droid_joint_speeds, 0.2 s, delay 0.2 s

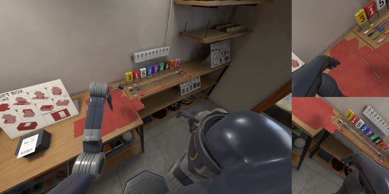R joints 46 0 26 129 38 -111 -53, 257 -387 962, 0 0 -100, 100 0 0, 96, tips 15 -12 123, 21 106 124, 4 106 125, -13 107 122, -28 104 102. L joints -26 47 -5 75 -14 -89 26, 589 -22 1017, 0 0 -100, -100 0 0, 96, tips 15 12 123, 21 -106 124, 4 -106 125, -13 -107 122, -28 -104 102. Torso joints 646. Base. Head -28 46. Camera 104 -39 1508, 61 -32 -72, -47 -88 0

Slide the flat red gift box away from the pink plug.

[0.19, 0.08, -0.21, 0.03, -0.01, -0.09, 0.07, 0.00, 0.000, 0.000, 0.000, 0.000, 0.000, 0.000, 0.000, 0.000, 0.000, 0.000, 0.000, 0.000, 0.000, 0.000, 0.000, 0.00, 0.06, -0.01, 0.01, 0.00, -0.07, -0.01, 0.00, 0.000, 0.000, 0.000, 0.000, 0.000, 0.000, 0.000, 0.000, 0.000, 0.000, 0.000, 0.000, 0.000, 0.000, 0.000, -0.062, 0.000, 0.000, 0.00, 0.00, 0.00]
